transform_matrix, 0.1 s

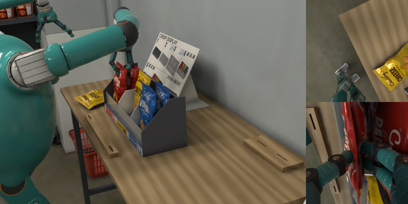R 465 -34 155, -19 -8 -98, 95 -27 -16, 5, tips 0 -12 146, 12 10 147, -12 10 147. L 380 417 254, 24 14 -96, 73 -68 9, 126, tips 0 87 139, 12 -85 140, -12 -85 140. Base. Camera -401 -1499 672, 53 76 -36, 80 -59 -7
right matrix: 0.253 0.948 -0.191 0.465 0.959 -0.273 -0.082 -0.034 -0.130 -0.162 -0.978 0.155; gripper: 0.005; thumb: 0.000 -0.012 0.146; index: 0.012 0.010 0.147; middle: -0.012 0.010 0.147
left matrix: 0.639 0.730 0.243 0.380 0.721 -0.679 0.141 0.417 0.267 0.085 -0.960 0.254; gripper: 0.126; thumb: 0.000 0.087 0.139; index: 0.012 -0.085 0.140; middle: -0.012 -0.085 0.140
base: 0.000 0.000 0.000

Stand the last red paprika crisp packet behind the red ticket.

right matrix: 0.254 0.948 -0.189 0.465 0.958 -0.273 -0.082 -0.034 -0.129 -0.161 -0.978 0.157; gripper: 0.021; thumb: 0.000 -0.022 0.146; index: 0.012 0.021 0.147; middle: -0.012 0.021 0.147
left matrix: 0.639 0.730 0.243 0.380 0.721 -0.679 0.140 0.417 0.267 0.085 -0.960 0.254; index: 0.012 -0.085 0.139
